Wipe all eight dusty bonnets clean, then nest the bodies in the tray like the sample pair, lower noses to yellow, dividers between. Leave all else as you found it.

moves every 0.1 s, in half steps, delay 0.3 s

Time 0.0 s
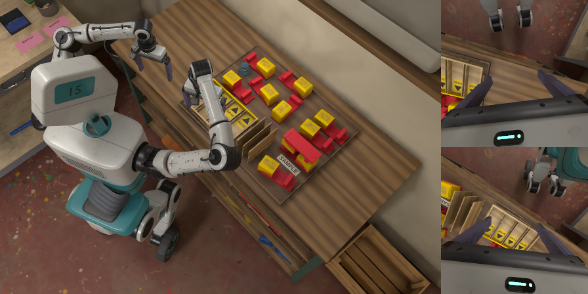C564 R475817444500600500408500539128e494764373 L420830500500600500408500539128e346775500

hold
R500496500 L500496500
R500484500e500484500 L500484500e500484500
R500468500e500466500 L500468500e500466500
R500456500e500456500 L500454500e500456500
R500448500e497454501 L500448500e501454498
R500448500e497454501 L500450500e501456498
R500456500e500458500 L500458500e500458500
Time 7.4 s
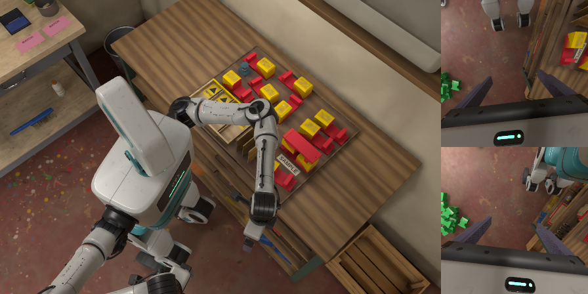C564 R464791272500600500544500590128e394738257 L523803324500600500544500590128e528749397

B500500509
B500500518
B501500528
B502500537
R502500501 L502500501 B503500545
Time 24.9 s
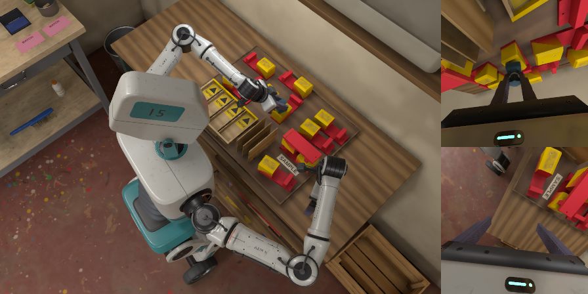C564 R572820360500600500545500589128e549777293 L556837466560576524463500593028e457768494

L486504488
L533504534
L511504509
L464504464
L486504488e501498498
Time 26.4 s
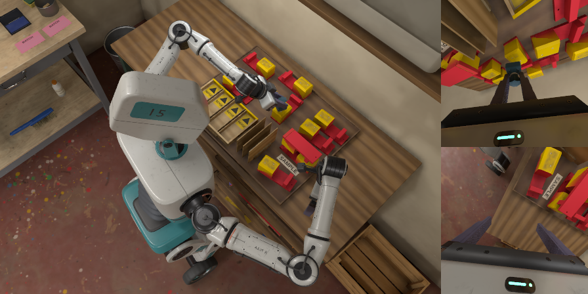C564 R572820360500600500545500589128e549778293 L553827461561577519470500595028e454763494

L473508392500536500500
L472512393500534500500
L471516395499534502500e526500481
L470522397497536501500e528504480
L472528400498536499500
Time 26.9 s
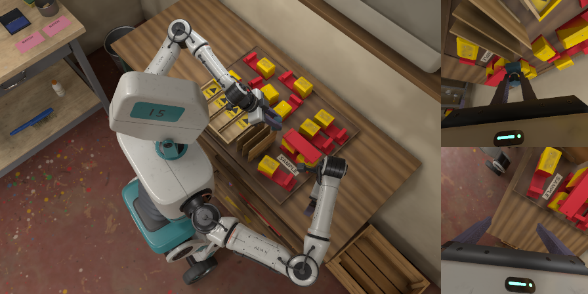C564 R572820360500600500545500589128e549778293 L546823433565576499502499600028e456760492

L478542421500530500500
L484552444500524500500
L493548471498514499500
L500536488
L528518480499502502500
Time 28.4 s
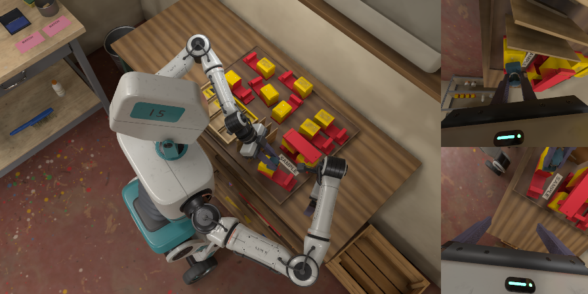C564 R573821359500600500545500589128e549778293 L542837400559577475539500592028e470768483

L461498530
L461464546
L500428533
L539424535
L562438552e477474509
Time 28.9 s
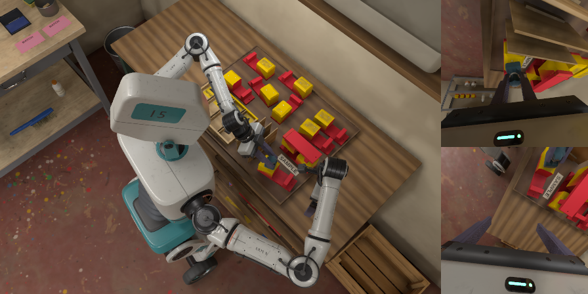C564 R573821359500600500545500589128e549778293 L539837402560576475539500592028e468767485

L573458567
L574476570
L548490543
hold
hold
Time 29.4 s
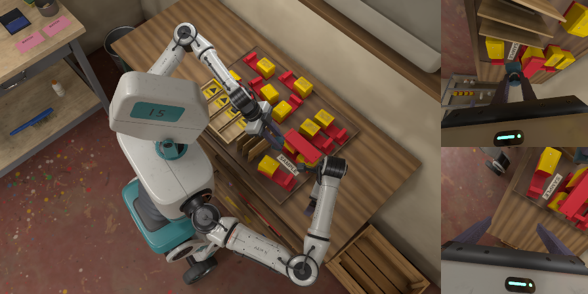C564 R572820360500600500545500589128e549778293 L549821415559577475539501592028e461761489

L498500499
L505502503
L530508527500494500500
L558512550500486500500e515510491
L574518565500482500500e524512485
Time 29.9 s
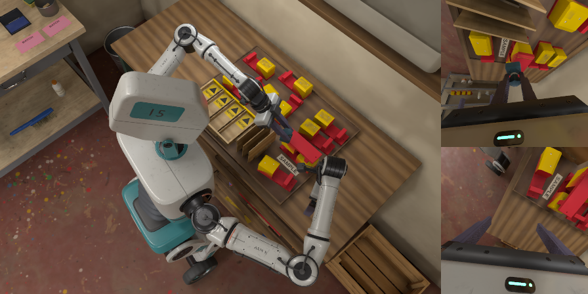C564 R572820360500600500545500589128e549778293 L555820420559576475539500592028e461763489

L578518570501480498500e527518484
L578524570501480498500e529522481
L575534568501480498500
L558548554501482498500
L538556537501486498500
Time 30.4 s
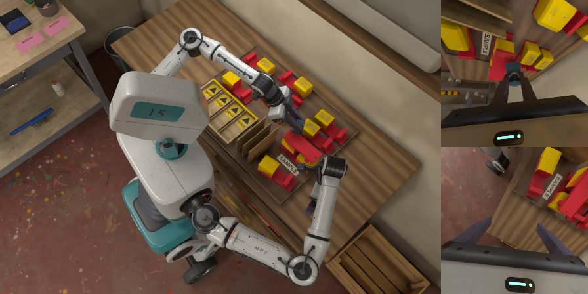C564 R572820360500600500545500589128e549777293 L570823434561577482528500596028e466766487

L520550518501492498500
L509536501
L525518476
L538506463e535506458
L499504497e502492497
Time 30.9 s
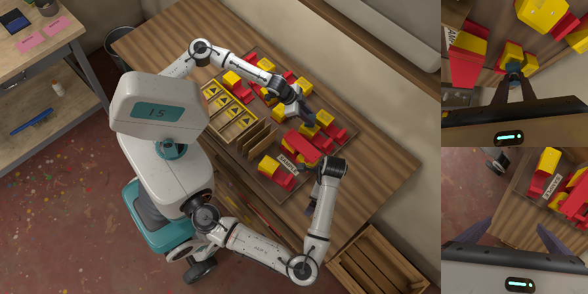C564 R572820360500600500545500589128e549778293 L583836446564576491514500599028e472774482

L459504538
L486504515
L532504469
L509504487
L463504531
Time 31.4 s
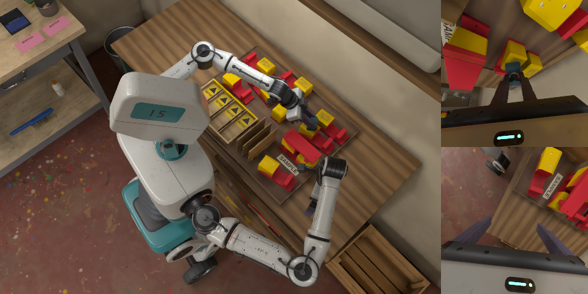C564 R572820360500600500545500589128e549778293 L584837445565576491514500599028e473775482

L486504517e491496511
L534504470e535502458
L516504482
L462502533
L440484559
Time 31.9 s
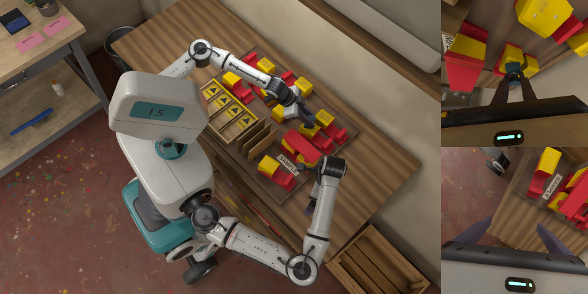C564 R572820360500600500545500589128e549778293 L584837446565576490514500599028e473775482

L451468549
L452468548e445476543
L441480557
L433490566
L435498563
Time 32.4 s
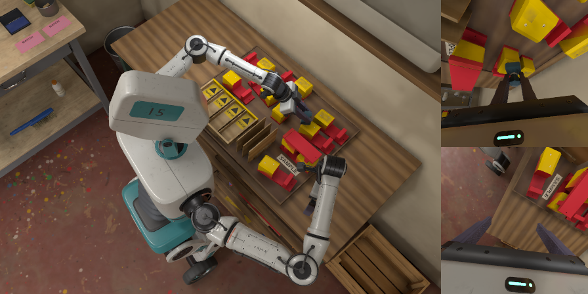C564 R572820360500600500545500589128e549778293 L579834450564576491514500599028e468773487

L447510552
L460522539e459508523
L479532522e478506512
L489532502
L475520476
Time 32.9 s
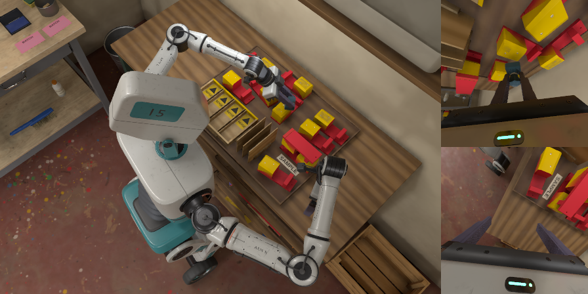C564 R572820360500600500545500589128e549778293 L562833467564576491514500599028e448773500

L462506463
L497506498
L539506540
L510506511e504498498
L464506467e486484503
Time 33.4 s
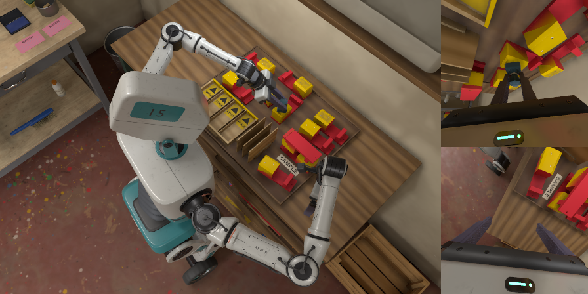C564 R572820360500600500545500589128e549777293 L556837464565576491514499599028e445773502

L488506490
L534506532
L511506509
L464506464
L483506486
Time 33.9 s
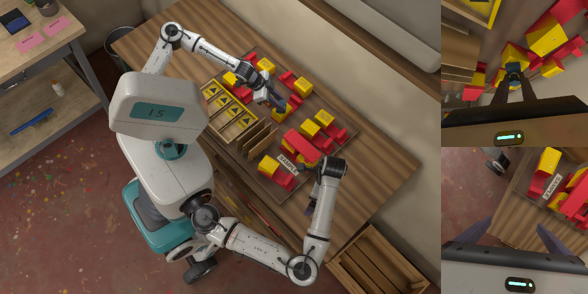C564 R572820360500600500545500589128e549778293 L557837466565576491514499599028e446773501

L535502535501498503500e520502491
L553486558499494502500e525496488
L544468560500488500500
L543464569501484498500
L547478574501482498500
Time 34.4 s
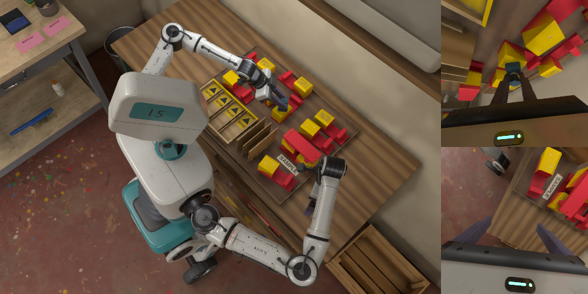C564 R572820360500600500545500589128e549778293 L559837468564576491514500599028e447773501

L532494550500488500500
L512498518
hold
hold
L524498537501492498500
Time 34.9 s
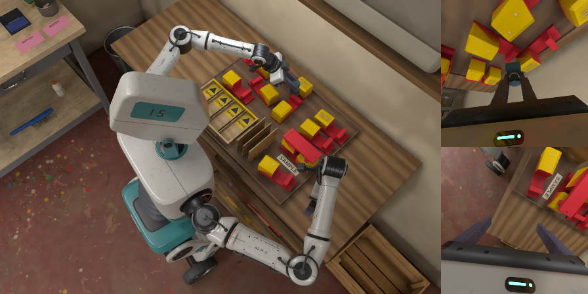C564 R573820360500600500545500589128e549778293 L571832485564577498502501600028e454774497

L544496572500484500500e536504478
L547510574500482500500
L537522560501484498500
L523530534501490498500
L512530508
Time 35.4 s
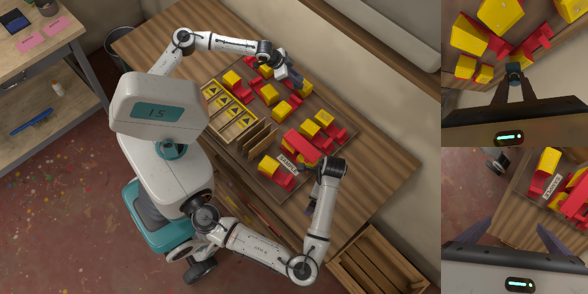C564 R572820360500600500545500589128e549778293 L577831495564577503494500600028e460775494

L524520475
L536506459
L501504498
L461504541e463494531
L485504516
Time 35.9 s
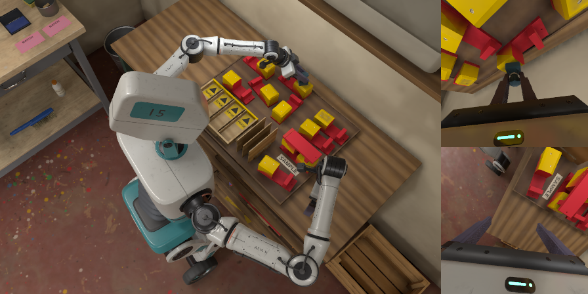C564 R572820360500600500545500589128e549778293 L583837499565576508488500599028e465779490

L530504465
L512504486
L467504536
L486504517
L532504466
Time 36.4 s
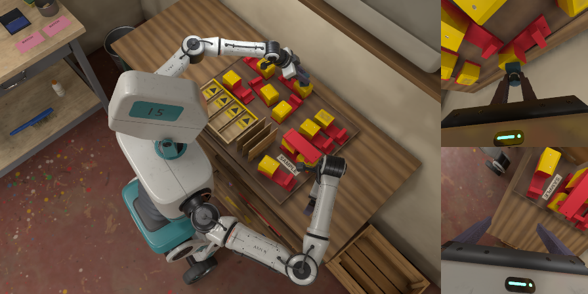C564 R572820360500600500545500589128e549778293 L584837497564576507488500599028e466779489

L515504481e518496488
L465500535502498501500e466486526
L441486557500496500500
L447470542499492502500
L444468535499488502500
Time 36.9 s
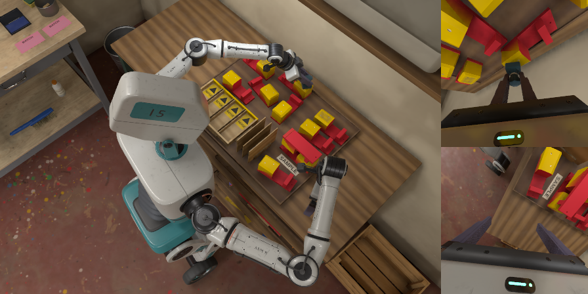C564 R573821359500600501545500589128e549778292 L584837498564576508488499599028e464778491

L431480543500484500500
L424490551500484500500
L422494550500484500500e434486528
L423498548499484502500e430486523
L426502547499484502500e435492519
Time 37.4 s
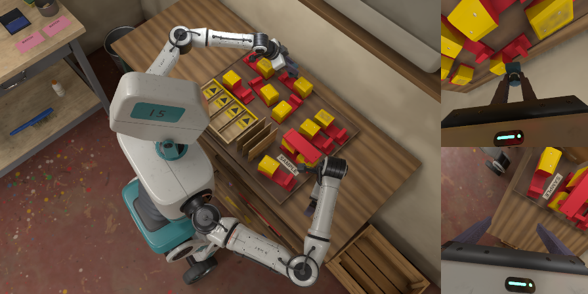C564 R573820360500600500545500589128e549778293 L568832509563576514479500598028e451774499

L437512542500486500500e447502515
L451522530500490500500e462506511
L475528517
L489530510500498500500
L475522527
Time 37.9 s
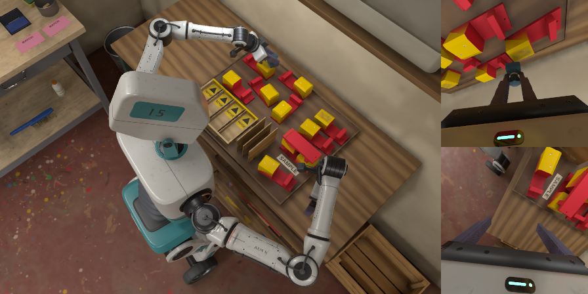C564 R572820360500600500545500589128e549778293 L548832522561576523465500594028e433772505

L463508538
L497504501499500502500
L538504460
L513504487e512490496
L468504534
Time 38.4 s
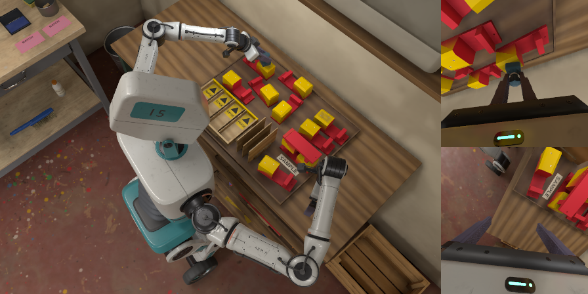C564 R572820360500600500545500589128e549777293 L541837529561576524463500593028e426775507

L488504511
L533504464
L513504484
L467504536
L484504518
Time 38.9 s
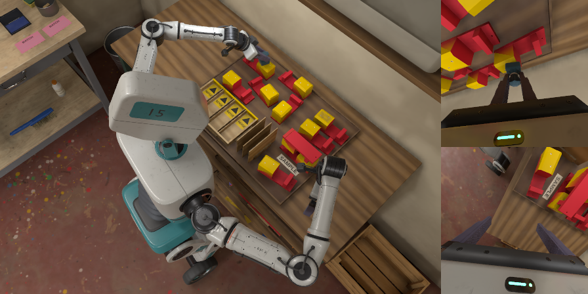C564 R572820360500600500545500589128e549778293 L541837528561576524463501593028e427774507

L532496466e534486491
L542462454
L518422480
L499402497
L499412502
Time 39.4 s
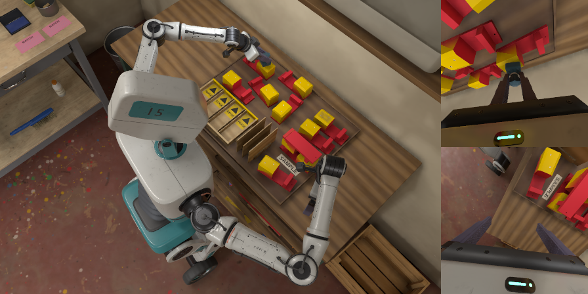C564 R572820360500600500545500589128e549778293 L544837526560576524463500593028e429774506

L503446499
hold
hold
hold
B500500499
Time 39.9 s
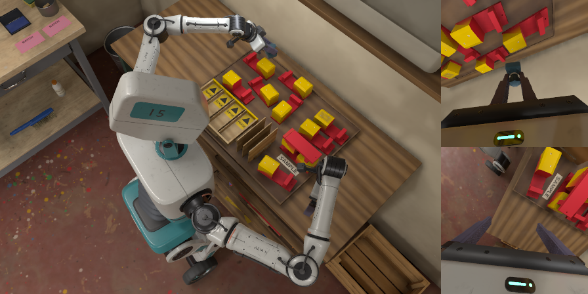C564 R572820360500600500545500589128e549778293 L546817523560577524463500593028e431767505

B500500489
B500500472
R499500497 L502498497 B500500458
L503498495 B500500456
B500500466
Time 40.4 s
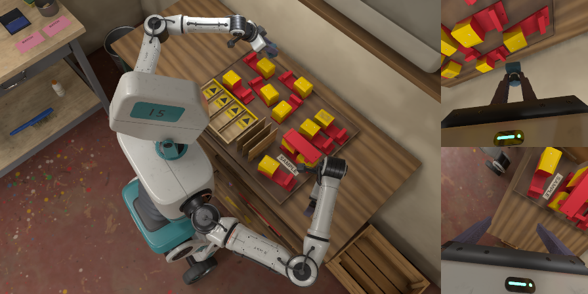C564 R572820358500600500546500589128e548778291 L548817522560576523464500593028e432767505

B500500484
R501500503 L497500505
hold
hold
hold
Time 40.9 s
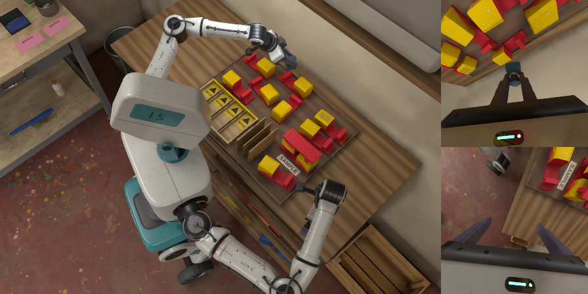C564 R569820341500600501557500582128e537778278 L566817506562577516476500597028e449767504

L522508469500498500500
L542516439500496500500
L554522421500494500500
L555522419500494500500e571492460
L557522420500494500500e573494454
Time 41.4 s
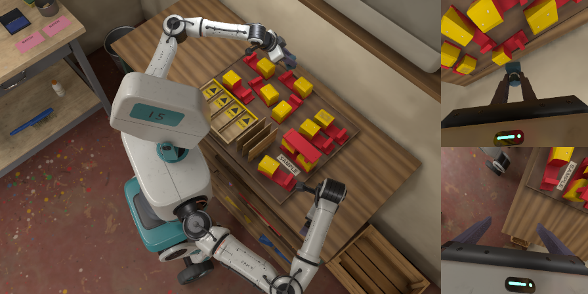C564 R569820342500600500557500582128e537778278 L568818503562576516475500597028e454766502

L558520418501494498500e572496449
L556524417501494498500e569502445
L555524419500494500500e571510439
L555524419500494500500e568512432
L554526421498494499500e566516428
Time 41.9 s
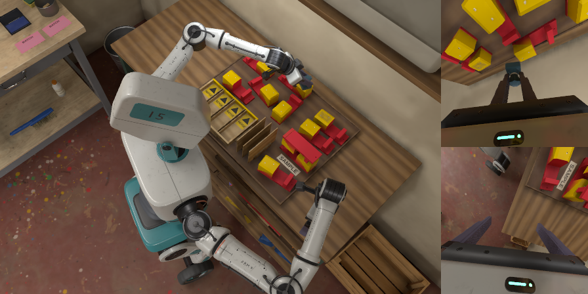C564 R569820342500600500557500582128e537778278 L582824483561577520469500595028e469765492

L546532432499494497500
L536536449501496498500
L520538473
L510532488
L525518476
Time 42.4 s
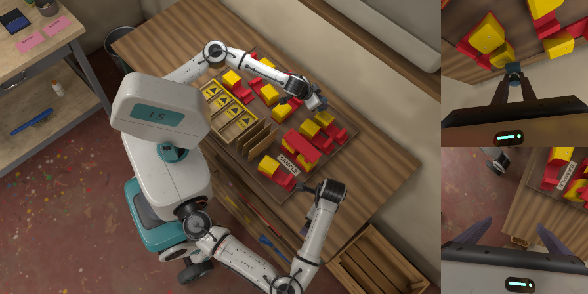C564 R569820342500600500557500582128e537778278 L597831462560577523463500593028e487769474

L538506463
L499502497e501496498
L458502539e470480557
L486502517e491494518
L534502470e526514450
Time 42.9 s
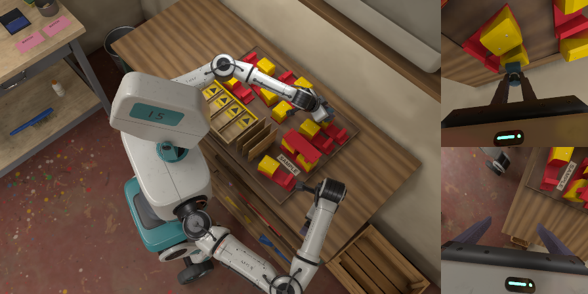C564 R569820342500600500557500582128e537778278 L604837454560576524463500593028e493775465

L511502483
L463502531
L486502517
L536502471
L516502479
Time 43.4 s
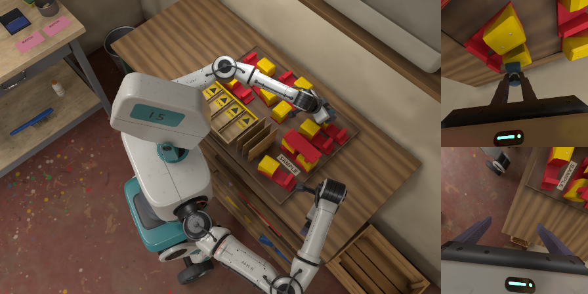C564 R570821341500600501557500582128e537778278 L603837454560576525463499593028e493774465

L462498533500498500500e470478550
L443474558e458462568
L452450548497496501500e459458552
L446454546499492502500
L431474558502490501500
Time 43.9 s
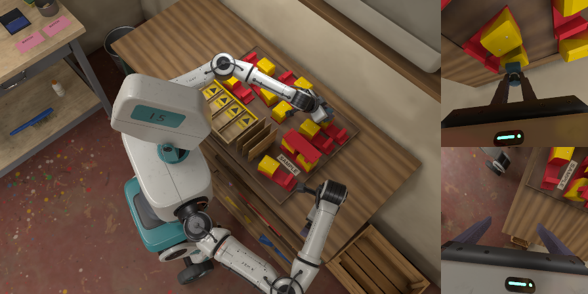C564 R570821341500600500557500582128e537778278 L600837457560576525462500593028e491773469

L422490568500490500500
L421498570500490500500e435482560
L422500568500490500500e433486554
L422502568499490502500e431492551
L422504568499492502500e429498547
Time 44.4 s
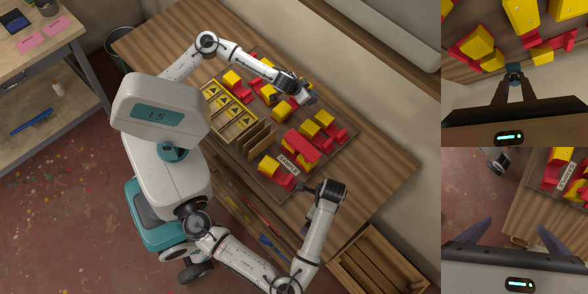C564 R569820342500600500557500582128e537778278 L583829473558576528456500590028e477765486

L422504568501492503500
L423504567502490501500
L423504567500490500500
L422504568500490500500e421508530
L422504568499490502500
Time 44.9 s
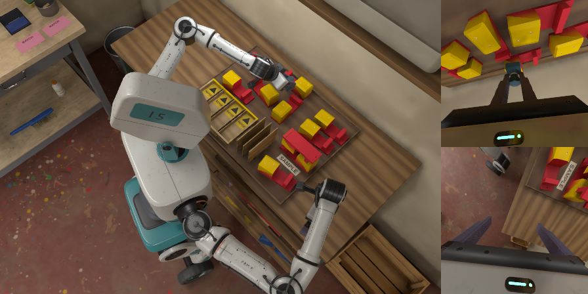C564 R569820342500600500557500582128e537778278 L562829491556576532449500586028e457763500

L423504567499490502500
L423508567502490501500
L423514567502490501500
L426522566500490500500e424528507
L432538561500492500500e431528503
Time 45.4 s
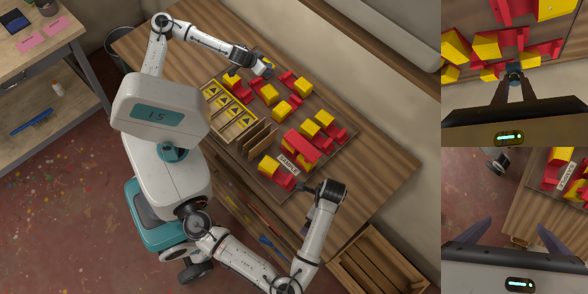C564 R569820342500600500557500582128e537778278 L540830510553577537442501581028e434767508

L441554550500492500500
L462568533502492501500
L482568517502494501500
L494542506499496502500e503516502
L497514501e502514501
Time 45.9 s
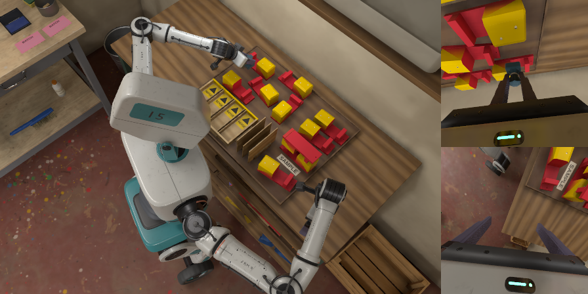C564 R569820342500600500557500582128e537778278 L520841527549576542434501575028e414777510

Le500504500
hold
hold
L503514499
L502528501
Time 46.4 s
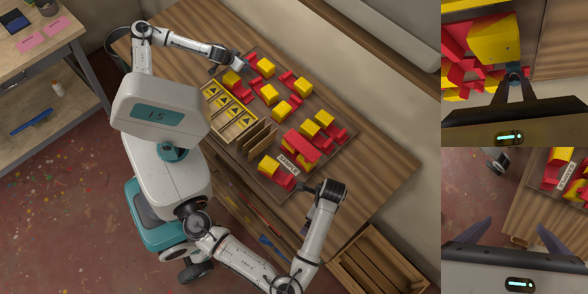C564 R569820342500600500557500582128e537778278 L518848528547577543433500574028e414780510

L500530500
L500522500501500498526
L500512500
L500504500500500500500
hold
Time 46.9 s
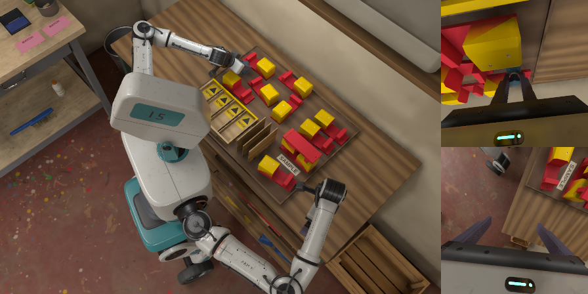C564 R569820342500600500557500582128e537778278 L519853528547577543433500574028e415780510

L499496502
L499474502
L500450500
L501430498
L500420500
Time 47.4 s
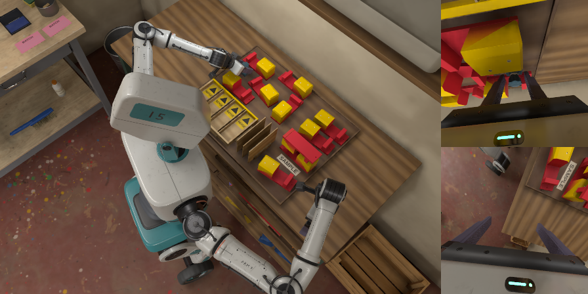C564 R569820342500600500557500582128e537778278 L519854529548576543433500574054e415781510

L500416500
L500418500e495476497
L500426500e499478497
L500438500
L500468500
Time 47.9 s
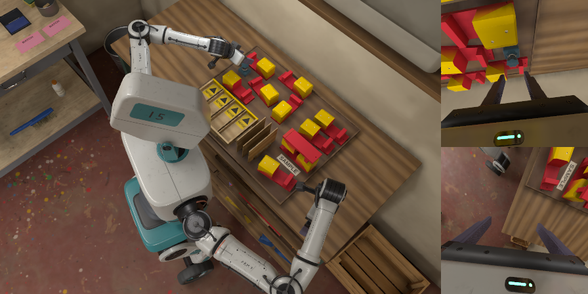C564 R569820342500600500557500582128e537778278 L519836529548576543433500574054e412778510

L502490501
hold
hold
L500500500 B500500501
B500500509
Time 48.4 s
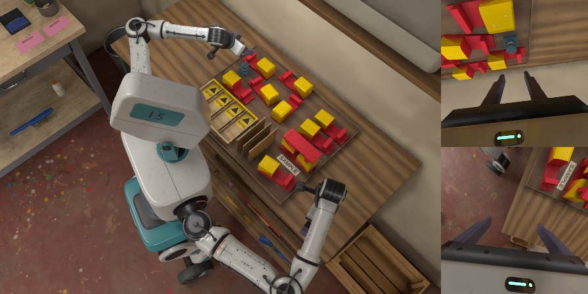C564 R569820342500600500557500582128e537778278 L519823528548576543433500574054e412775509

B500500523
R501500503 L496500502 B500500538
B500500552
B500500562
R499500502 L499500502 B500500568
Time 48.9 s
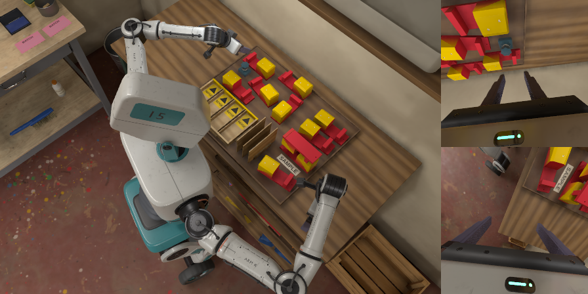C564 R571820348500600500553500585128e540778281 L512823532546576545429500571054e408775508

B500500569
B500500567
B500500561
B500500551
L501500498 B500500537
